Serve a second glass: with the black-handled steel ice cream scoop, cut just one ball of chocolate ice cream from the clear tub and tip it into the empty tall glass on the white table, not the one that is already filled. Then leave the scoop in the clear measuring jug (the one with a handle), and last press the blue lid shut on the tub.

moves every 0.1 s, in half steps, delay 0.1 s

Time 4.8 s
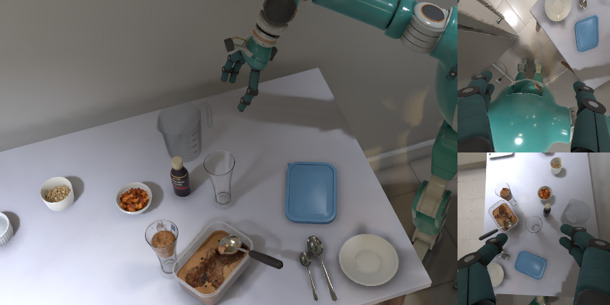C553 R484824537455587480474509596086t500447646i512551647m488551647e529807614 L620806520500600502412500547126t500575645i512426647m488426647e685771490

R501538450490538496500
R505542450490538498500e495496458
R505546450490538500500e497494456
R507546452490538500500
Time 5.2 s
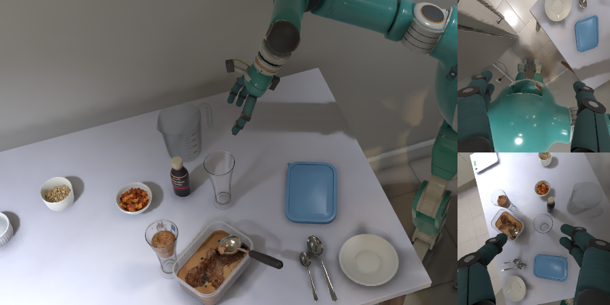C553 R484833526452587487502516599087t500447646i512551647m488551647e528807603 L620806520500600502412500547126t500575645i512426647m488426647e685771490

R509552454490538502500
R513554456490538504500
R515558456492538506500
R515560458492536508500
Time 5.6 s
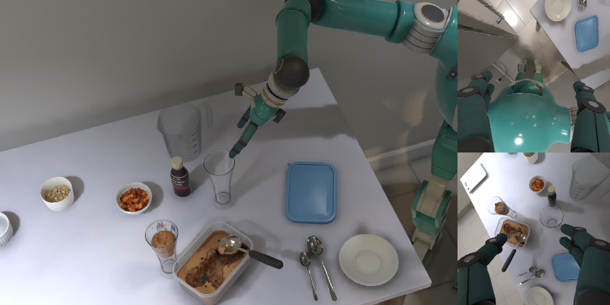C553 R486842518448585494526523594087t500447646i512551647m488551647e527808593 L620806520500600502412500547126t500575645i512426647m488426647e685771490

R515560460490536510500
R515560464490536514500
R517560464490536516500
R517560466488532518500
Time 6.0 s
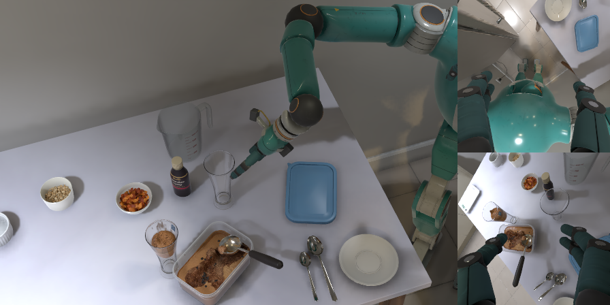C553 R489857508441580505551533580087t500447646i512551647m488551647e527813581 L620806520500600502412500547126t500575645i512426647m488426647e685771490

R515558470488532520500
R515556472489530522500
R515554472487528524500e513528448
R511552474487526526500e515530450
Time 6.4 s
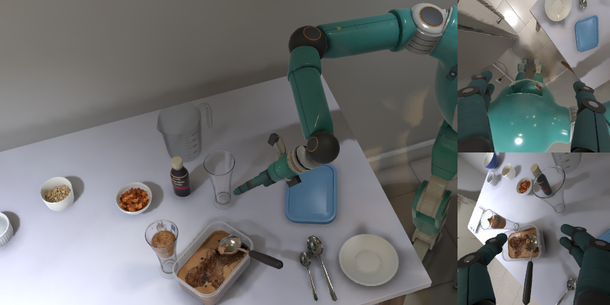C553 R493869502431571514562548562087t500447646i512551647m488551647e529819568 L620806520500600502412500547126t500575645i512426647m488426647e685771490

R511546474485524528500e517534452
R511542476485520528500e519534452
R509538478485518530500
R507534478483516532500
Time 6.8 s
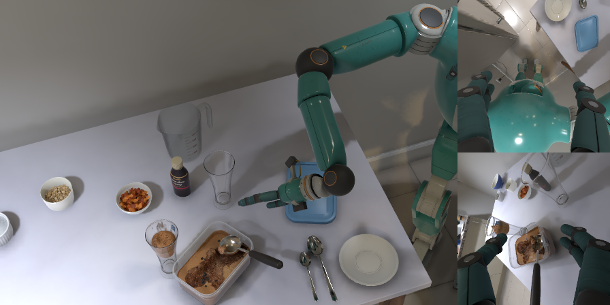C553 R495879497421558520560566545087t500447646i512551647m488551647e532826557 L620806520500600502412500547126t500575645i512426647m488426647e685771490

R507532478481514532500e525526457
R507526476481510532500e531508453
R507518476481508532500e535502453
R507514476479506530500e535504455
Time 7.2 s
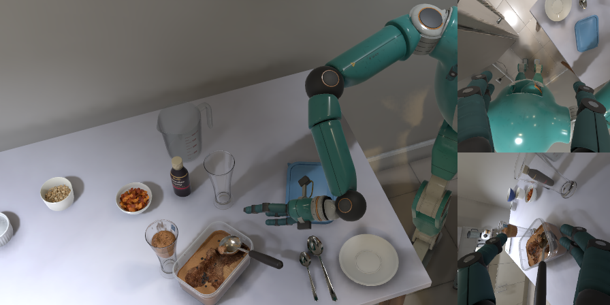C553 R497886492411540521545585529087t500447646i512551647m488551647e538832547 L620806520500600502412500547126t500575645i512426647m488426647e685771490

R505510474479502530500e535510457
R505508474479502532500e537516461
R505504476479500532500e539518461
R505504478479500530500e537526465
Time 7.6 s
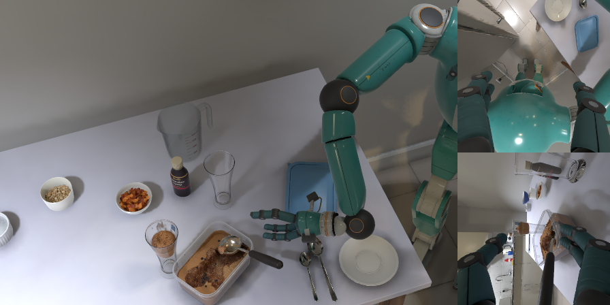C553 R498888486404521519524596513087t500447646i512551647m488551647e546834538 L620806520500600502412500547126t500575645i512426647m488426647e685771490

R503504478481500528500
R504506486488500518500
R502500494
hold
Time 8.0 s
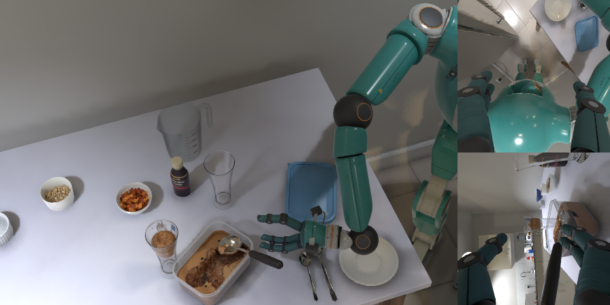C553 R499888482402504517504600500087t500447646i512551647m488551647e553840532 L620806520500600502412500547126t500575645i512426647m488426647e685771490

hold
R494518484500498502500
R489532468
R489528454502500502500
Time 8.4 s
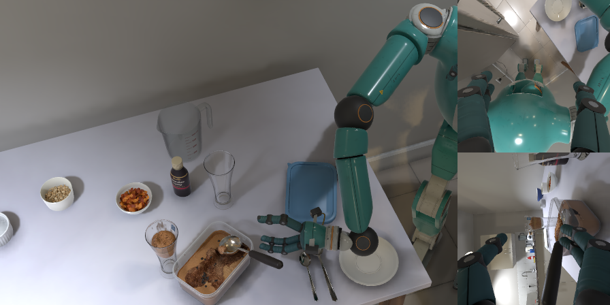C553 R498889481401503516503600499087t500447646i512551647m488551647e555842531 L620806520500600502412500547126t500575645i512426647m488426647e685771490

R487508450
R489494462500498500500
R490482480500498498500
R492474492500498496500
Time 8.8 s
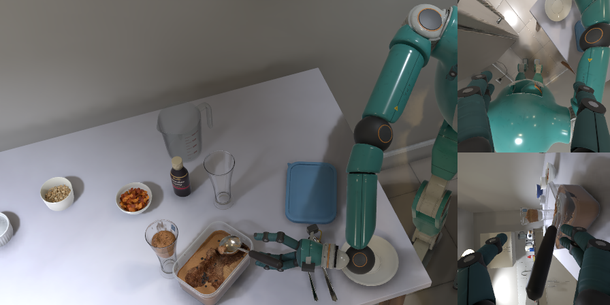C553 R496892472401502517502600500087t500447646i512551647m488551647e566854526 L620806520500600502412500547126t500575645i512426647m488426647e685771490

R494470500498500494500
R498474510498500492500
R501482522498500492500
R501486532498500490500
